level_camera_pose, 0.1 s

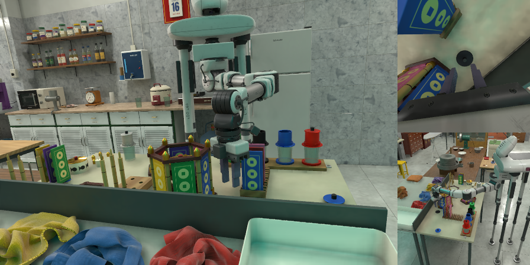R 67 318 710, 0 100 0, 58 0 -82, 33. Base. Camera 416, -2 24 97, 100 8 0
R517580428500600500558500418033 B500500500

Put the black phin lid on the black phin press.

R516589427500600500558500419033
